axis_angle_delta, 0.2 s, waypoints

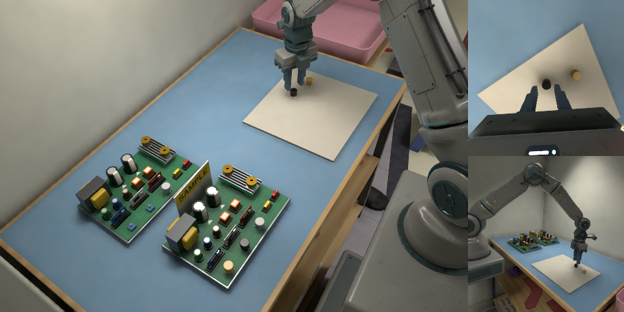R 534 -314 52, 0 0 -100, -49 -87 0, 33. Base. Camera 164 503 774, 39 -52 -76, -84 -54 -6

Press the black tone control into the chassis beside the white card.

position: 0.0 -0.1 -0.6; rotation: -0.94 -0.33 0.01 0.2
base: 0.0 0.0 0.0
